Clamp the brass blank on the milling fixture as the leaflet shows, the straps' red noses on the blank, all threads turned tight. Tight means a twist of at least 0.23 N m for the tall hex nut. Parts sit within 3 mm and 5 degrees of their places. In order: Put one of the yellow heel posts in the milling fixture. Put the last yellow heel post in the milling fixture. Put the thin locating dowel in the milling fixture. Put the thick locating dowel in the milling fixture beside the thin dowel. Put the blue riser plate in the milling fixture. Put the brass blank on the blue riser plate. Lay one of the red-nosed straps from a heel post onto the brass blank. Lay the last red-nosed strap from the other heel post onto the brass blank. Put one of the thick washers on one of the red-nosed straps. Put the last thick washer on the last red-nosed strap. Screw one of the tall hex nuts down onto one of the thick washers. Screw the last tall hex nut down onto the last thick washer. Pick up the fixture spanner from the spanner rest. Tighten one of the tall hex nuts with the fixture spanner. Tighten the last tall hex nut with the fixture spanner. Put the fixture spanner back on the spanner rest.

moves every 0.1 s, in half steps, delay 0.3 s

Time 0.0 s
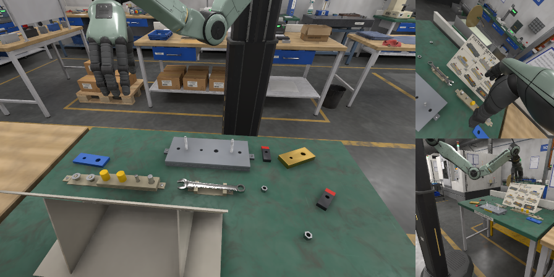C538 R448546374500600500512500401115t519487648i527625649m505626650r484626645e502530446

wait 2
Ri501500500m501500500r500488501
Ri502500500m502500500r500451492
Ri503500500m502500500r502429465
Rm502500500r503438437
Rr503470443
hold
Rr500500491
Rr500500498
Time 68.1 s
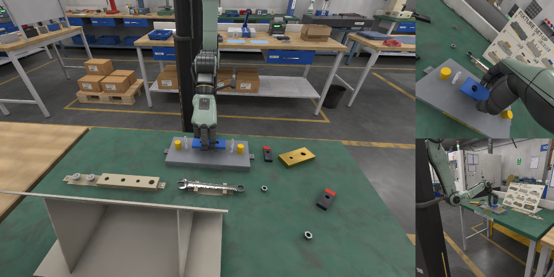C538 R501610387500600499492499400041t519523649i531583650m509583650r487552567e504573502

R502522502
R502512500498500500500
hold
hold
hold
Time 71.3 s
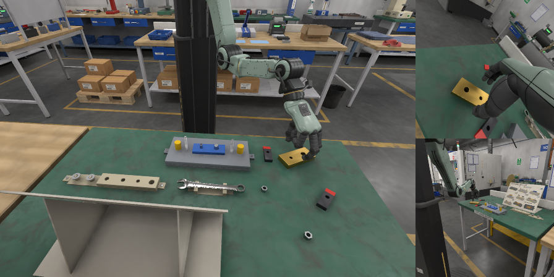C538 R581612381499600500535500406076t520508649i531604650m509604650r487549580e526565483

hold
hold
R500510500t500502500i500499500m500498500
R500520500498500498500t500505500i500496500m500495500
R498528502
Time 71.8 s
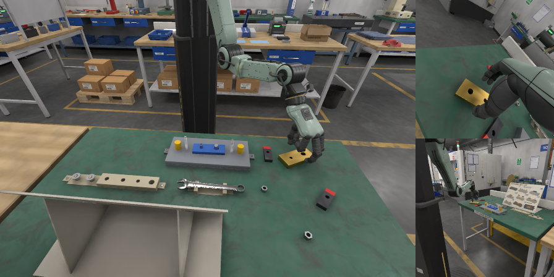C538 R582614381500600500536500407076t520508649i531604650m509604650r487549580e527564482

R498530502t500504500i500496500m500495500
R500528500t500504500i500496500m500494500
R500520500t500504500i500495500m500494500
R500510500t500504500i500495500m500494500
Rt500504500i500495500m500494500
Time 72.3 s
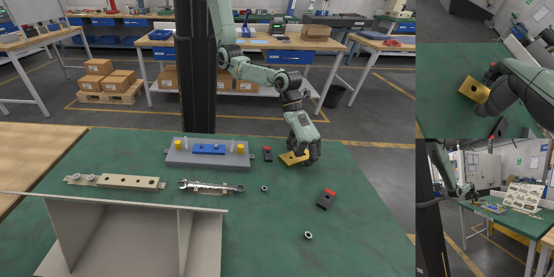C538 R582621381500600500536500407067t520513649i531600650m509598650r487549580e526565483

R500500500t500504500i500495500m500494500
Rt500504500i500495500m500494500
Rt500499500i500494500m500499499
Ri500494500
Rt500502500i500499500m499497499
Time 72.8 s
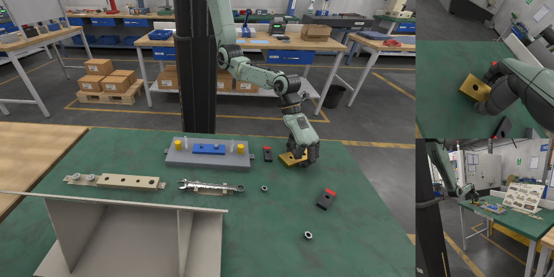C538 R582623381501600499536499407054t520518649i531592650m509590651r487549580e526565483

Rt500515498i499494499m499491498r500500498
Rt502528495i498489497m499486496r500500496
Rt502535492i498483496m499482495
Rr500500496
Rt503534492i499483496m500481494r500500497
Rr500500497
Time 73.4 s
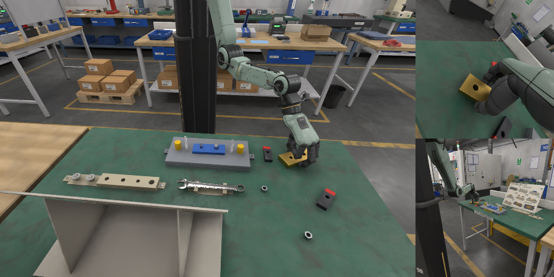C538 R582623381501600499536499407050t520519649i531589650m508589650r487549577e526565483

Rr500501497
R500496500
R500484500t502534492r500501497
R498466502500502500500
R488436500r500501497
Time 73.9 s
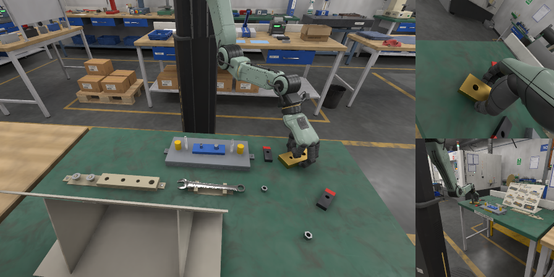C538 R582623381500600500536499407049t520520649i531588650m509588650r487549573e526565483

R476412500498504500500
R451404502498508500500
R430414505500512500500r500501499
R414434506502514500500
R408452507500514500500
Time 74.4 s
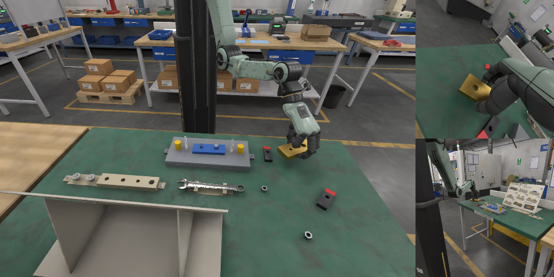C538 R578610381500600499533499406050t520519649i531588650m509588650r487551569e525566484

R401464508500516500500
R399472508500518500500
R397476508500518502500
R395480509500516502500
R397480508500516500500
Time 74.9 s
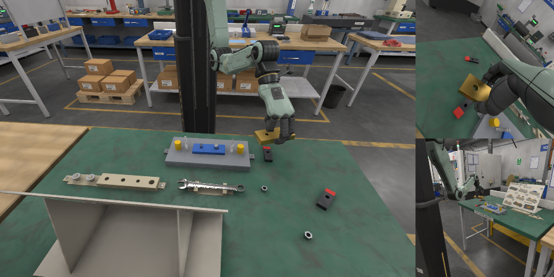C538 R554598383501600499519499402050t520519649i531588650m509588650r487552568e517569489

R397482510502516500500
R399482508500516502500
R399484508500518502500
R401494510500518502500
R405508509500516502500
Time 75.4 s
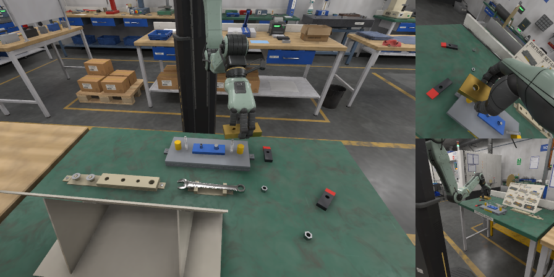C538 R526595386501600499504499400050t520519649i531588650m509588650r487552568e509571495

R428532507500512502500
R455550505500508502500
R479546503
R496530501
R502512502
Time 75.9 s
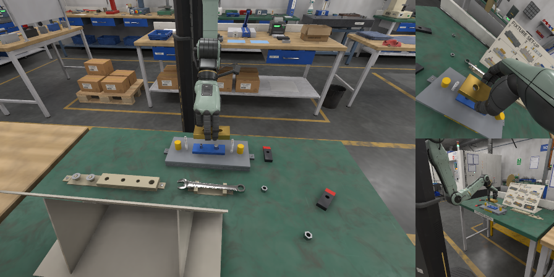C538 R502600388501600499490499401050t520519649i531588650m509588650r487552568e504573499

R502498502500500500500
hold
hold
hold
hold
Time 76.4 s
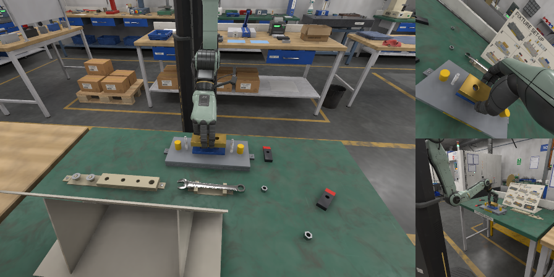C538 R500607388500600499489499401050t520519649i531588650m509588650r487552568e504573502

hold
R500490502t503535492m499482495
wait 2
R502492502
hold
R500496500500500502500
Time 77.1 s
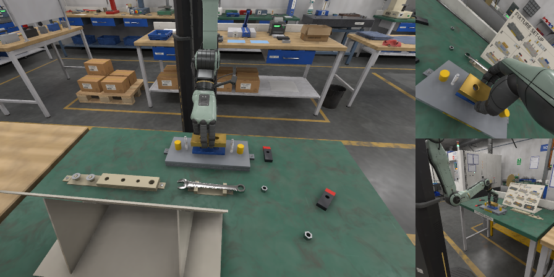C538 R500607388500600499489499401049t520519649i531588650m509588651r487552568e504573502

R500506498
R500512498502498502500
R500510500
R500508500
R500514502
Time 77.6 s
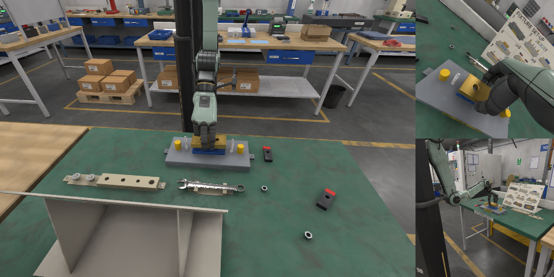C538 R501609388499600499489499401049t520519649i531588650m509588651r487552568e504573502

R500510502
R500500502
hold
hold
R500498502t501518497i499492498m499491497
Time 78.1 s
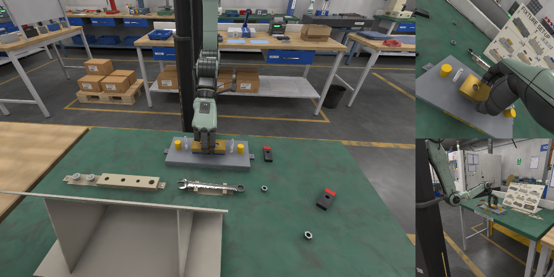C538 R501614387499600500490499400049t520519649i531588650m509588651r487552568e504573503

Rt501500500i500499500m500499500
R502494502t500499500i500501500m500501500
R500490502
R500480502t499500500i500501500m500501500
R502470502t500499500i500501500
R504448501500502500500t500496500i500505500m500505500r500500501
R508432499500506500500t500495500i500508500m500509499r500498505
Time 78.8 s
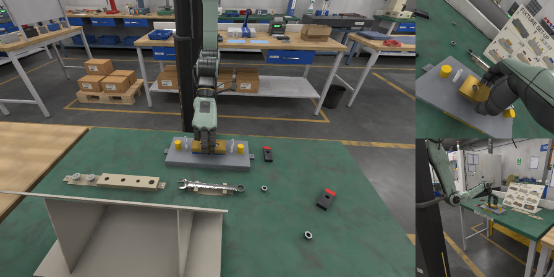C538 R501613387499600499490499400054t520517649i532590650m509590651r487552568e504573503

R520432499500514500500t500493500i499510500m500511499r500499506
R533446497502520500500t500496500r500499506
R543472495502526500500m499504500r500499506
R552496492502532500500r500498505
R556508491500534500500i500501500r500499504
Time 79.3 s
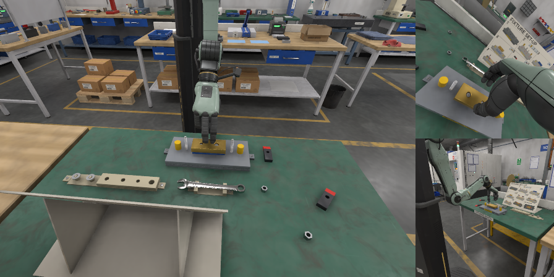C538 R503598387499600498484498401066t520512649i531597650m509598650r487550572e505572499

R559510487500534500500
R559516487500536498500
R559516483500536498500r500500501
R562518480500534500500
R565520476500534500500
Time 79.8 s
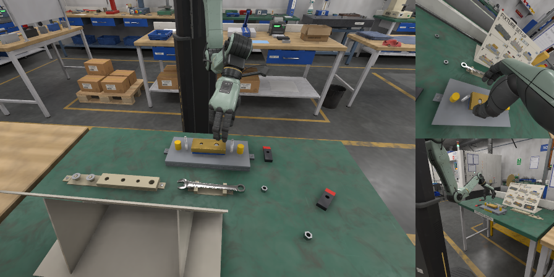C538 R517596385499600500456499410073t520510649i531601650m508602650r487549579e511571493

R567524472500534500500
R568528467500534500500
R563526464500530498500
R556524465500526498500
R552524468498524500500
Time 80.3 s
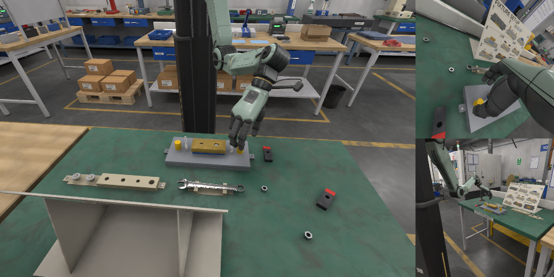C538 R534602379499600500428499431073t520510649i531602650m508602650r487549580e522565481

R545522475498524500500
R541520482500526498500
R537518494500528498500
R531516507498530498500
R523512520498534500500
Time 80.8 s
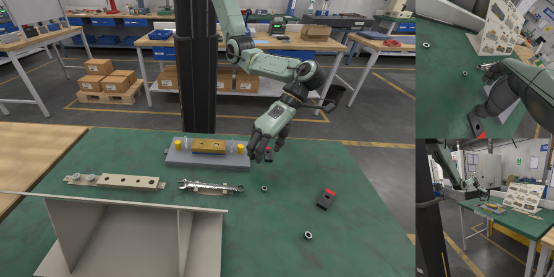C538 R550609370499600500412499452073t520510649i531602650m508602650r487549580e535551465

R515506531500536500500
R510504540500534498500
R502502549500534498500
R498498552502534500500
R494498552502530500500
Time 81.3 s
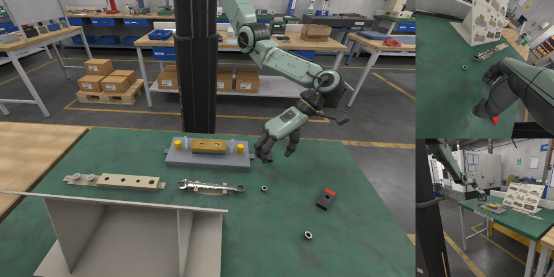C538 R557613373500600499402499482073t520510649i531602650m508602650r487549580e544540456

R493502543502524500500
R493508529502516500500
R497510516502508498500
hold
R498500500500500500500
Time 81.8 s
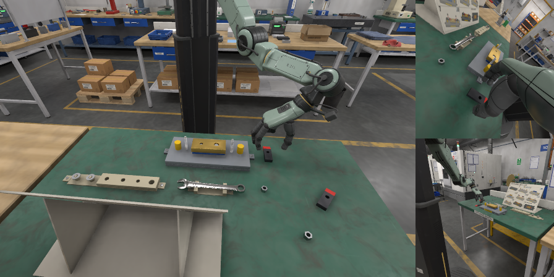C538 R557613386500600499401500511073t520510649i531602650m508602650r487549580e544544460

hold
R500500502
hold
R500506500t499503500i500497500m500496500
R500514500t499504500i500495500m500495500
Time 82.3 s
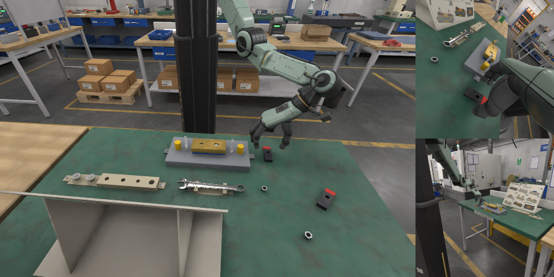C538 R557614388500600499401500515073t520510649i531602650m508602650r487549580e543545461

R500524500502500500500i500495500m500495500
R500530498t500504500i500495500m500495500
R500530498t500504500i500495500m500494500
R500526500i500495500m500494500
R500516500t500504500i500495500m500494500
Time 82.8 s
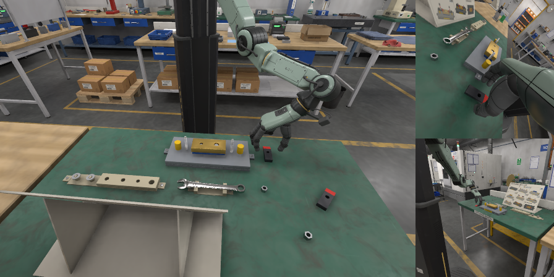C538 R557618388500600500401500515064t519513649i531597650m508597650r487549580e544544460

R500506500t500504500i500495500m500494500
Rt500504500i500495500m500494500
Rt500504500i500495500m500494500
Rt500505500i500495500m500494500
Rt500505500i500495500m500494500
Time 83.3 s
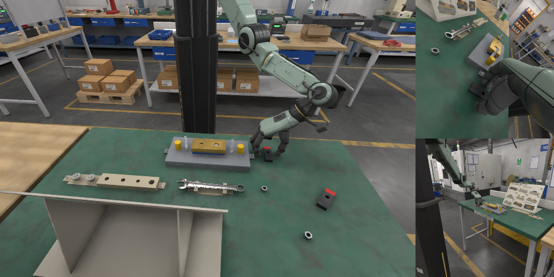C538 R557623388500600500401500515050t519519649i531589650m508588650r487549580e545541458

Rt500505500i500495500m500494500
Rt500505500i500495500m500494500
Rt500506500i500495500m500494500
Rt500506500i500495500m500494500
Rt500506500i500495500m500500499
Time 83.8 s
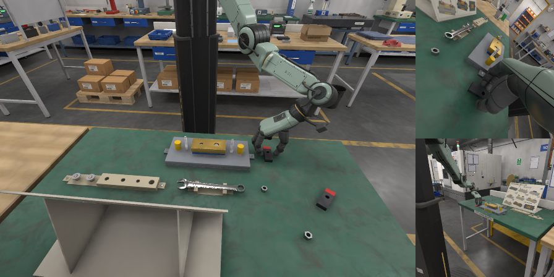C538 R557623388500600500401500515036t519525649i531582650m508579650r487549580e545541458

Rt500506500i500495500
Rt500501499i500495500
Rt500506498i500498499m500496499
Rt501511497i499496498m500493499r500500497
Rt501517496i499494498m500491498r500500496
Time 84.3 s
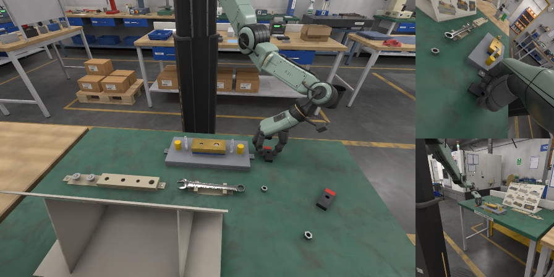C538 R557623388500600500401500515026t519531649i531576650m508576650r487549580e545541458

Rt502518496i499493498
Rm500493497r500500497
Rr500500497
Rr500500497
Rt501516496r500500497
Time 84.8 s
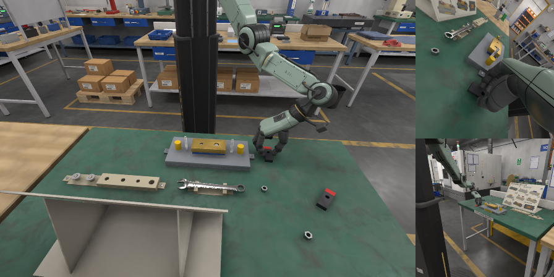C538 R557623388500600500401500515023t519532649i531575650m508574650r487549576e545541458

R498502498r500501497
hold
Rt502516496r500501497
hold
Rm499492497r500501497
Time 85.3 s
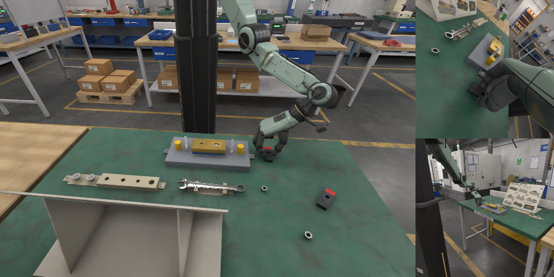C538 R557623388500600500401500515023t519532649i531575650m508574650r487549571e545541458

R498500500
R498486500
R498470500500496500500
R494458497500488500500
R488454500500480500500
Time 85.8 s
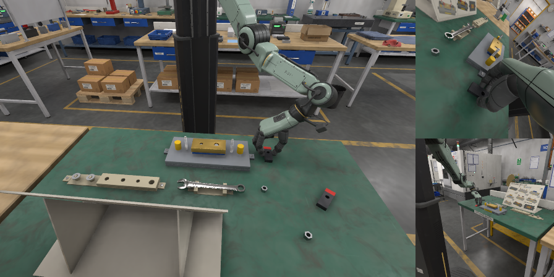C538 R556623388500600500401500515023t520532649i531575650m508574650r487551568e545541458

R480460499500474500500
R474472498500468502500
R474476498500464502500
R474476498500464500500
R474476498500466500500
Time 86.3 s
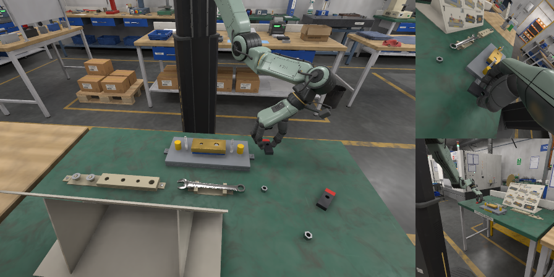C538 R553613388500600500400500497023t520532649i531575650m508574650r487551567e540550465

R474476498500466502500
R474476498498464502500
R474476498498464500500
R474476498500466500500
R474474498500466502500
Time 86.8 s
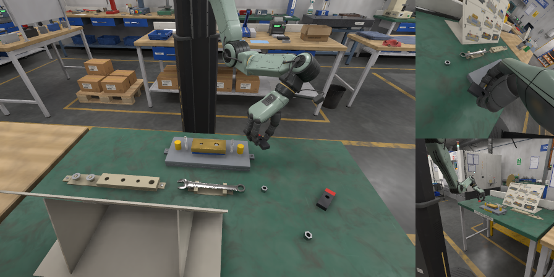C538 R546606387499600501407500463023t520532649i531575650m508574650r487551567e532559475

R474476498500464502500
R474476500500464500500
R474476498500466500500
R474476498498466500500
R474476498498464500500
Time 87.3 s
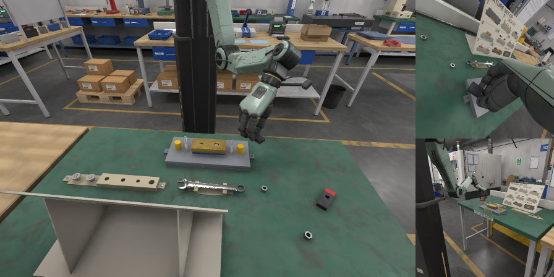C538 R538600386499600500425499434023t520532649i531575650m508574650r487551567e524565484

R474476498500464500500
R474476498500466500500
R474474498500466500500
R474476498500466500500
R474480498500466500500
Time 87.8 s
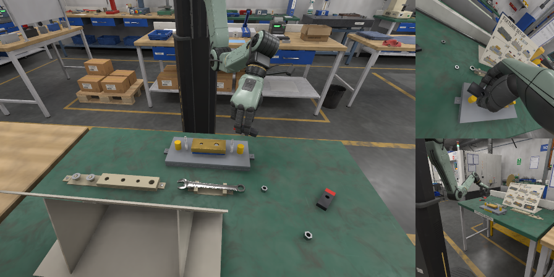C538 R531593386499600500452499412023t520532649i531575650m508574650r487551567e517569489

R474490498500466500500
R476504498500470500500
R482528499500478498500
R490548500500486498500
R494548501498492500500
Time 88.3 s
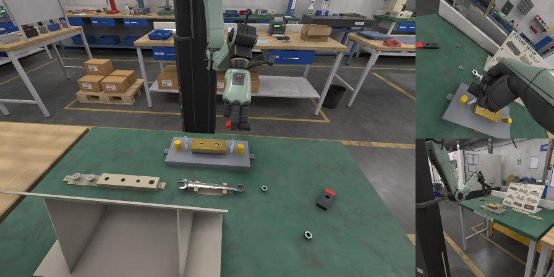C538 R525589385498600500480499402023t520532649i531575650m508574650r487551567e512570491

R498536500
R500520502
hold
hold
hold
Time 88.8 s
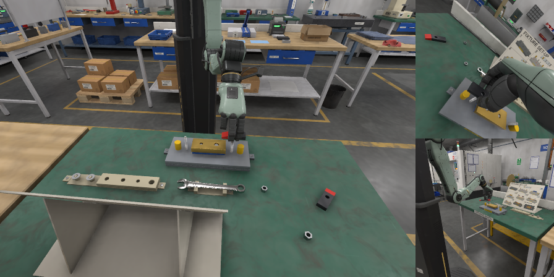C538 R522599385499600499493499400023t520532649i531575650m508574650r487551567e509572496

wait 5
R502506502502498500500
R502512502
R500514502
R500516502
R500520500m500491496r500501500
R500522500
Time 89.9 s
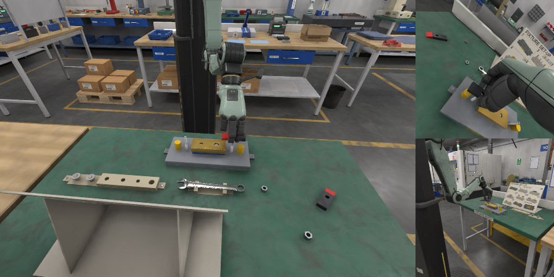C538 R522601385499600500494500400023t520532649i531575650m508574650r487551567e509572496

R500522502
R500520502
R500512500
hold
hold
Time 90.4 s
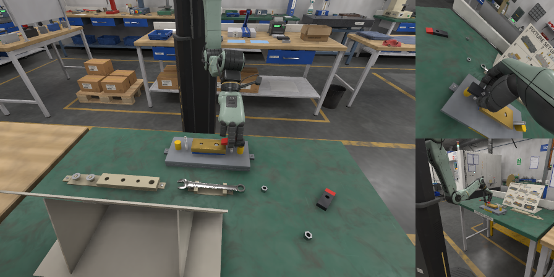C538 R522607385499600500494500400023t520532649i531575650m508574649r487552567e508572498

hold
Rt500508498i499496499m500496498
Rt499500500i500499500m500499500
R500494500t500499500i500501500m500501500
R500490500i500501500
R500482502t501500500i500501500m500501500
R504476501500498500500t500499500i500502500m500501500
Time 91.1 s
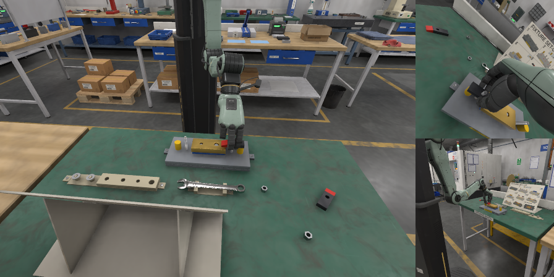C538 R522609385499600500494500400024t520531649i531575650m508574650r487552567e508572499

R515468496500494500500t500496500i500507500m500507500r500499503
R528464488500488500500t500493500i500510500m500511500r500497507
R550476480500480500500t500491500i500512500m500513500r500497508
R572490471500474500500t500494500r500498508
R580500468502470498500t500498500r500500505
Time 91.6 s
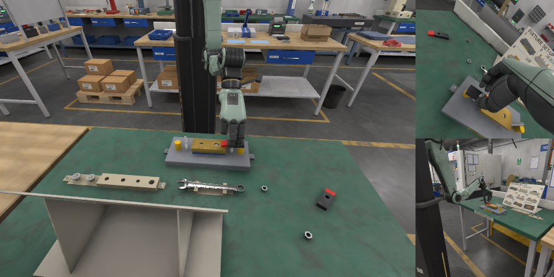C538 R523603385499600499496499400029t520529649i531578650m508577650r487551568e509572497

R582504469500468498500r500500504
R576504472498470500500
R567504474498474500500
R552502480500480498500
R532502489500488498500
